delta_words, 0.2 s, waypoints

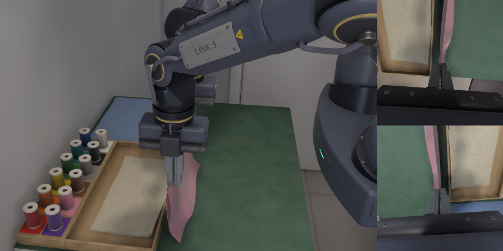R 1 453 758, 0 100 0, -99 0 14, 2. L -22 453 589, 0 100 0, 99 0 -14, 2. Base. Camera 570, 0 50 86, 100 -1 0

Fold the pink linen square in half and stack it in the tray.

R left 18 down 4 away 2 tipaway 0 close 2 L left 18 down 4 away 2 tipaway 0 close 2 B500500500
